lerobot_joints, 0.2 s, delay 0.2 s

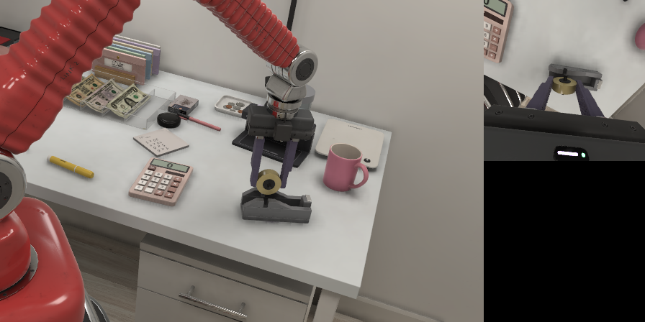R joints -9 34 94 -1 53 -59, 610 92 90, 0 -1 -100, 93 -36 0, 53. Camera -38 -799 784, 46 72 -51, 88 -46 14
{"j1.pos": -9.1, "j2.pos": 33.9, "j3.pos": 93.8, "j4.pos": -0.7, "j5.pos": 52.6, "j6.pos": -59.1, "grip.pos": 41}

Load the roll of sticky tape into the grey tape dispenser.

{"j1.pos": -9.1, "j2.pos": 34.7, "j3.pos": 94.3, "j4.pos": -0.8, "j5.pos": 51.6, "j6.pos": -58.8, "grip.pos": 33}
